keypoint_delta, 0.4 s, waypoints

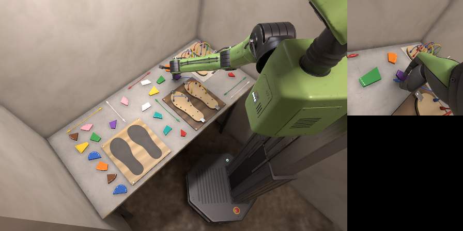R 19 1050 879, -9 100 0, 28 3 96, 9, tips 15 30 124, 16 63 125, 6 44 75, -10 40 66. Base. Camera 1105, 1 87 49, 100 -1 0

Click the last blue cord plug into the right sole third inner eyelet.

R503510504502500507498499494t501507498i501495499m500500498r500500498 B500500500
